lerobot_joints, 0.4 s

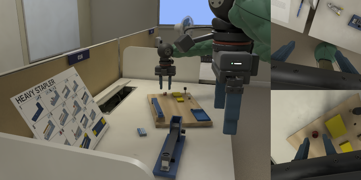R joints 102 72 -103 96 -86 90 -60, 743 -588 70, -3 0 -100, -99 13 3, 36. L joints 110 69 -81 120 -69 110 -125, 588 370 310, 0 0 -100, 0 -100 0, 110. Torso joints 457. Camera 678 847 500, 16 -94 -30, -99 -16 0
{"right_j1.pos": 102.4, "right_j2.pos": 72.2, "right_j3.pos": -102.5, "right_j4.pos": 95.5, "right_j5.pos": -86.1, "right_j6.pos": 90.1, "right_j7.pos": -59.9, "right_grip.pos": 33, "left_j1.pos": 110.2, "left_j2.pos": 68.6, "left_j3.pos": -81.3, "left_j4.pos": 119.5, "left_j5.pos": -69.4, "left_j6.pos": 109.6, "left_j7.pos": -124.9, "left_grip.pos": 100, "t1.pos": 456.9}

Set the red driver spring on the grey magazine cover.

{"right_j1.pos": 100.4, "right_j2.pos": 72.4, "right_j3.pos": -102.8, "right_j4.pos": 95.8, "right_j5.pos": -87.1, "right_j6.pos": 87.7, "right_j7.pos": -59.8, "right_grip.pos": 33, "left_j1.pos": 110.2, "left_j2.pos": 68.6, "left_j3.pos": -81.3, "left_j4.pos": 119.5, "left_j5.pos": -69.4, "left_j6.pos": 109.6, "left_j7.pos": -124.9, "left_grip.pos": 100, "t1.pos": 456.9}
